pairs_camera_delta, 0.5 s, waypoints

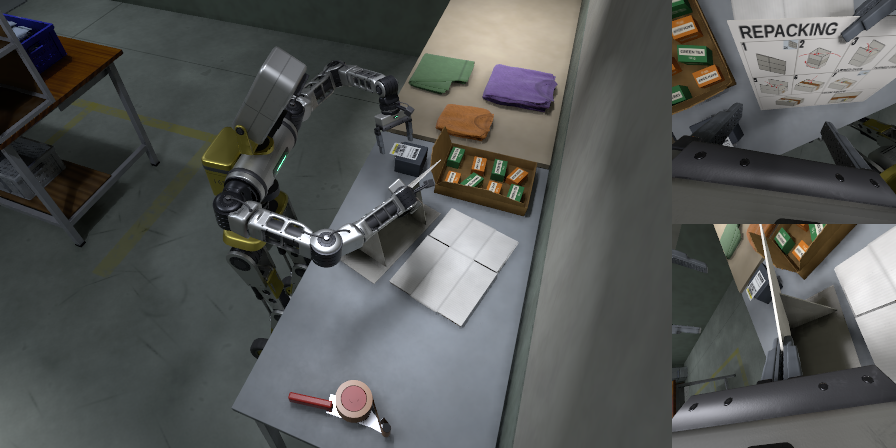R 235 -105 1569, 16 -15 98, 67 74 0, 3. L 214 -284 1645, 22 81 54, -85 43 -30, 110. Base. Camera 1411, -4 -63 -77

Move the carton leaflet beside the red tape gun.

R: position x=-1 y=-21 z=-26 rotation rx=+0.4 ry=-0.1 rz=+0.1 grip=-3 | L: position x=+0 y=+0 z=+0 | base forward=+0 left=+0 turn_left=+0.0
